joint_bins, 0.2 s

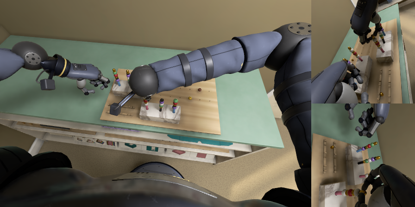R joints 91 4 -101 114 50 -81 63, 410 93 159, 16 -28 -94, 69 72 -10, 1, tips 20 34 106, 19 56 108, 7 45 62, -10 43 56, -22 42 51. L joints 111 86 -124 124 102 -45 -24, 399 279 161, -5 -4 -100, -58 81 0, 11, tips 18 -29 106, 18 -65 108, 6 -43 74, -10 -41 66, -22 -39 60. Torso joints 714. Base. Head 8 60. Camera 116 10 608, 50 7 -86, 14 -99 0

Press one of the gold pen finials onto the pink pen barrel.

128 128 128 128 128 128 128 0 128 128 128 128 128 128 128 128 128 128 128 128 128 128 128 128 128 128 128 128 128 128 28 128 128 128 128 128 128 128 128 128 128 128 128 128 128 128 128 128 128 128 128 128
